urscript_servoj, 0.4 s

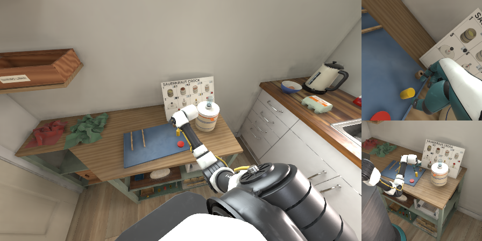R joints 18 14 93 13 -73 2, 536 -317 909, 0 0 -100, 100 -1 0, 26, tips 15 18 124, 15 75 125, 6 43 74, -10 40 66, -22 39 60. Torso joints 431. Base. Head -32 46. Camera 61 -47 1535, 59 -36 -72, -53 -85 0
servoj([0.3066, 0.2481, 1.6243, 0.2326, -1.2794, 0.0268])
rq_move(187)
set_thumb([0.015, 0.018, 0.124])
set_index([0.015, 0.075, 0.125])
set_middle([0.006, 0.043, 0.074])
set_ring([-0.010, 0.040, 0.066])
set_little([-0.022, 0.039, 0.060])
set_torso([0.431])
set_base([0.000, 0.000, 0.0000])
set_head([-0.5566, 0.8045])

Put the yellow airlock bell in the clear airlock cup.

servoj([0.2862, 0.2320, 1.5377, 0.2233, -1.1764, 0.0069])
rq_move(188)
set_thumb([0.015, 0.019, 0.124])
set_index([0.015, 0.076, 0.125])
set_little([-0.021, 0.039, 0.060])
set_base([0.000, 0.000, 0.0001])
